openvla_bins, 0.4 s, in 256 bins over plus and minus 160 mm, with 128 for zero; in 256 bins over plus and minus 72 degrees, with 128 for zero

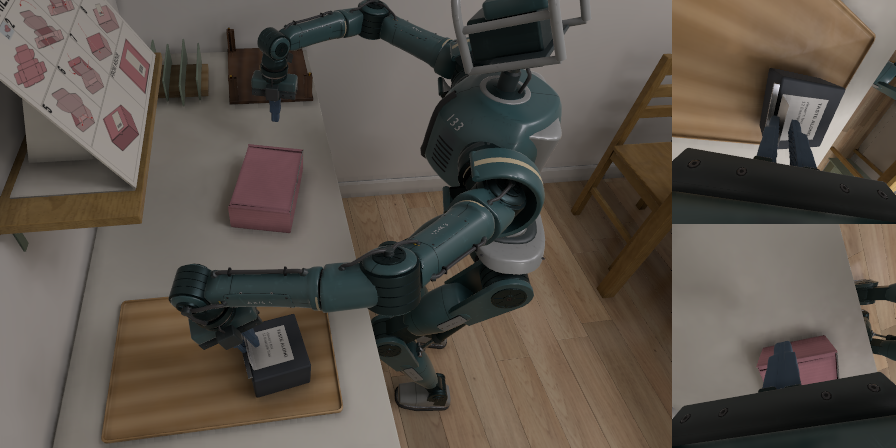R -164 -291 1350, -7 67 74, 99 11 -1, 0. L -163 220 925, 27 58 77, 91 -41 -1, 14. Base. Camera 953, 6 -67 -74

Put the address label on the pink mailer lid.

128 128 128 128 128 128 1 122 131 128 128 128 128 33 128 128 128
